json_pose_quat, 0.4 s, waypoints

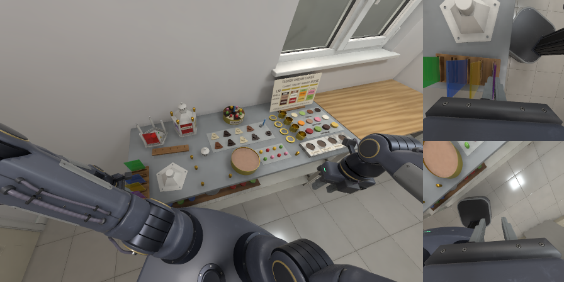R 301 -309 314, 0 0 -100, 0 -100 0, 35. L 158 440 111, 9 -15 -98, -87 -50 0, 4. Base. Head 14 52. Camera 44 18 788, 60 15 -79, 24 -97 0
{"right": {"position": [0.301, -0.309, 0.314], "rotation": [0.000, 1.000, 0.000, 0.000], "gripper": 0.035}, "left": {"position": [0.158, 0.440, 0.111], "rotation": [0.041, 0.863, -0.498, 0.076], "gripper": 0.004}, "base": [0.000, 0.000, 0.000], "head": [0.241, 0.906]}

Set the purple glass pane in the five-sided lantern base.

{"right": {"rotation": [0.000, 1.000, 0.000, -0.001]}, "left": {"position": [0.179, 0.450, 0.241], "rotation": [0.032, 0.921, -0.380, 0.078], "gripper": 0.000}}
